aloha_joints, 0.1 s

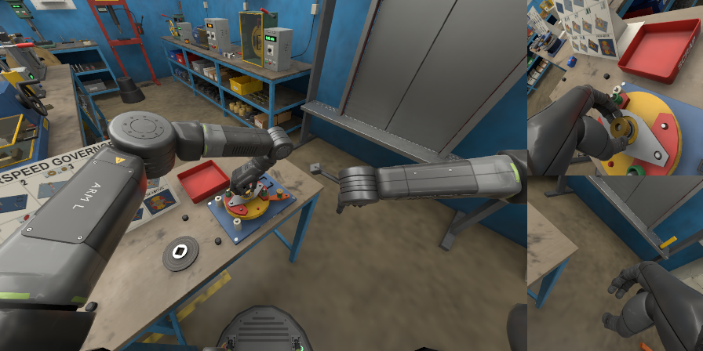R joints 106 50 -121 129 54 -90 125, 400 -254 113, 0 0 -100, 75 -67 0, 31, tips 15 24 124, 24 70 126, 6 70 125, -10 40 66, -22 39 60. L joints 96 2 -112 70 94 -106 165, 478 60 101, 1 -2 -100, 16 -99 2, 26, tips 16 -26 124, 24 -68 125, 7 -67 126, -10 -43 56, -22 -42 51. Torso joints 385. Base. Head 0 45. Camera 75 -2 579, 70 0 -71, 0 -100 0
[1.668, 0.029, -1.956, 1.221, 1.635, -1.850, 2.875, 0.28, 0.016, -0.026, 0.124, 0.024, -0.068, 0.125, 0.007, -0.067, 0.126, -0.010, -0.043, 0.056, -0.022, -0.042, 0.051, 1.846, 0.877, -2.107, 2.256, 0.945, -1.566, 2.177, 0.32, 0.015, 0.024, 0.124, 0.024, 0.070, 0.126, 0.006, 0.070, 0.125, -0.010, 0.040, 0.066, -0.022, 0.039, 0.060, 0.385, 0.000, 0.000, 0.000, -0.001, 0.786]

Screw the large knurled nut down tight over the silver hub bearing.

[1.662, 0.027, -1.958, 1.216, 1.632, -1.847, 2.874, 0.12, 0.016, -0.039, 0.121, 0.023, -0.060, 0.123, 0.007, -0.062, 0.123, -0.011, -0.043, 0.056, -0.021, -0.041, 0.052, 1.846, 0.877, -2.107, 2.256, 0.946, -1.567, 2.178, 0.33, 0.014, 0.024, 0.125, 0.024, 0.070, 0.126, 0.006, 0.069, 0.125, -0.010, 0.040, 0.066, -0.021, 0.039, 0.059, 0.385, 0.000, 0.000, 0.000, -0.001, 0.786]
